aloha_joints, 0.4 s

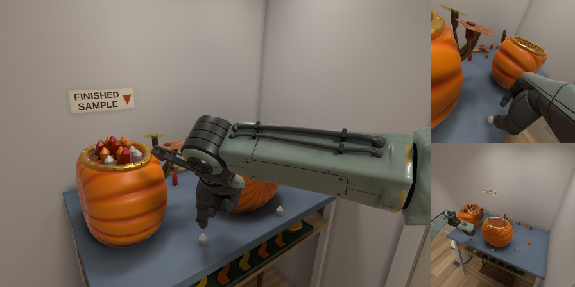R joints -13 9 79 -37 -76 96, 605 -5 79, 19 6 -98, 29 -96 0, 12, tips 20 33 148, 21 76 149, 8 53 89, -13 49 79. Torso joints 836. Base. Camera 272 337 414, 64 -70 -31, -73 -68 2
[-0.218, 0.151, 1.371, -0.654, -1.326, 1.667, 0.11, 0.020, 0.033, 0.148, 0.021, 0.076, 0.149, 0.008, 0.053, 0.089, -0.013, 0.049, 0.079, 0.836, 0.000, 0.000, 0.000]

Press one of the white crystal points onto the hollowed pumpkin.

[-0.233, 0.176, 1.287, -0.663, -1.285, 1.718, 0.06, 0.019, 0.033, 0.149, 0.021, 0.079, 0.150, 0.008, 0.052, 0.089, -0.014, 0.049, 0.078, 0.836, 0.000, 0.000, 0.000]
